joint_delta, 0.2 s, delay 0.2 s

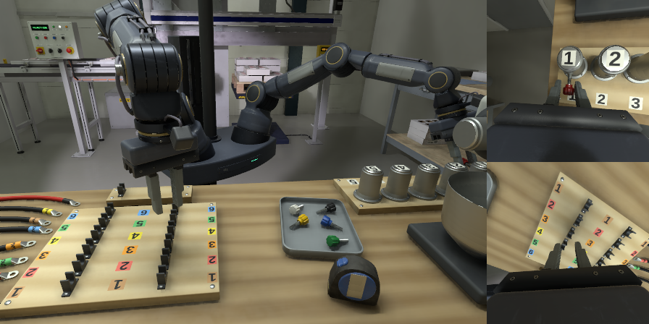R joints 28 29 12 67 -26 79 -14, 504 -450 962, 0 0 -100, 0 -100 0, 27. L joints 4 59 4 36 -20 56 -39, 769 270 930, 48 -5 -87, -54 -80 -26, 26. Torso joints 446. Camera 914 -628 1231, -69 59 -41, 65 76 1

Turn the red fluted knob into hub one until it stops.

R498503500497499502501500 L518537502474503484484499
